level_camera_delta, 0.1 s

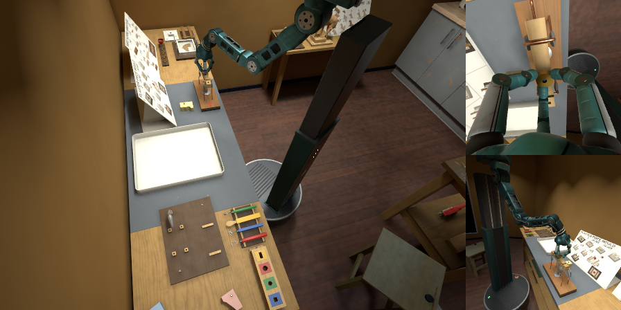R -113 867 1214, -1 100 0, 92 1 -38, 25, tips 0 -20 152, 19 11 152, -18 10 152. Base. Camera 1863, 5 82 57, 100 -6 0

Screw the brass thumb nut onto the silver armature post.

R500501500500499499502t500497500i501501500m499500500 B500500500
